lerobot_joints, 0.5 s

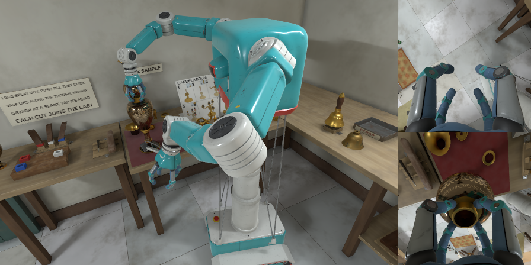R joints 92 51 -99 86 103 -68 -83, 518 -228 315, 1 0 -100, -67 74 -1, 45, tips 0 -29 122, 30 0 122, 0 29 122, -29 0 122. L joints 49 68 -74 126 -135 69 14, 394 283 205, 34 -1 -94, 42 -90 16, 56, tips 0 35 123, 34 0 123, 0 -34 123, -34 0 123. Torso joints 598. Base. Camera 294 861 735, -6 -85 -53, -99 12 -9
{"right_j1.pos": 92.5, "right_j2.pos": 50.7, "right_j3.pos": -99.2, "right_j4.pos": 86.1, "right_j5.pos": 103.2, "right_j6.pos": -68.5, "right_j7.pos": -82.7, "right_grip.pos": 36, "right_thumb_x.pos": 0.0, "right_thumb_y.pos": -29.4, "right_thumb_z.pos": 121.8, "right_index_x.pos": 29.9, "right_index_y.pos": 0.0, "right_index_z.pos": 121.7, "right_middle_x.pos": 0.0, "right_middle_y.pos": 29.5, "right_middle_z.pos": 122.0, "right_ring_x.pos": -29.4, "right_ring_y.pos": 0.0, "right_ring_z.pos": 121.7, "left_j1.pos": 48.8, "left_j2.pos": 67.7, "left_j3.pos": -74.4, "left_j4.pos": 126.0, "left_j5.pos": -135.2, "left_j6.pos": 68.6, "left_j7.pos": 13.7, "left_grip.pos": 44, "left_thumb_x.pos": 0.0, "left_thumb_y.pos": 35.0, "left_thumb_z.pos": 122.9, "left_index_x.pos": 34.3, "left_index_y.pos": 0.0, "left_index_z.pos": 123.3, "left_middle_x.pos": 0.0, "left_middle_y.pos": -34.3, "left_middle_z.pos": 123.0, "left_ring_x.pos": -34.3, "left_ring_y.pos": 0.0, "left_ring_z.pos": 123.3, "t1.pos": 597.8, "forward.pos": 0.0, "left.pos": 0.0, "turn_left.pos": 0.0}

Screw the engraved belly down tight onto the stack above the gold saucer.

{"right_j1.pos": 89.5, "right_j2.pos": 51.1, "right_j3.pos": -94.4, "right_j4.pos": 86.1, "right_j5.pos": 100.5, "right_j6.pos": -71.3, "right_j7.pos": -145.0, "right_grip.pos": 36, "right_thumb_x.pos": 0.0, "right_thumb_y.pos": -28.6, "right_thumb_z.pos": 121.8, "right_index_x.pos": 30.4, "right_index_y.pos": 0.0, "right_index_z.pos": 122.1, "right_middle_x.pos": 0.0, "right_middle_y.pos": 29.7, "right_middle_z.pos": 122.2, "right_ring_x.pos": -29.3, "right_ring_y.pos": 0.0, "right_ring_z.pos": 121.8, "left_j1.pos": 48.9, "left_j2.pos": 67.7, "left_j3.pos": -74.3, "left_j4.pos": 126.1, "left_j5.pos": -135.0, "left_j6.pos": 68.7, "left_j7.pos": 13.7, "left_grip.pos": 44, "left_thumb_x.pos": 0.0, "left_thumb_y.pos": 35.1, "left_thumb_z.pos": 122.9, "left_index_x.pos": 34.2, "left_index_y.pos": 0.0, "left_index_z.pos": 123.4, "left_middle_x.pos": 0.0, "left_middle_y.pos": -33.9, "left_middle_z.pos": 123.3, "left_ring_x.pos": -34.2, "left_ring_y.pos": 0.0, "left_ring_z.pos": 123.4, "t1.pos": 596.8, "forward.pos": 0.0, "left.pos": 0.0, "turn_left.pos": 0.0}
